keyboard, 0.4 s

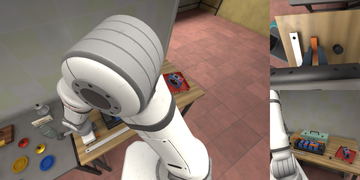R -213 641 191, 0 100 0, -52 0 85, 13. Base. Head 8 53. Camera 1410, 0 79 61, 100 0 0

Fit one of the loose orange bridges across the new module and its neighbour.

> d4 r52 w4 x13
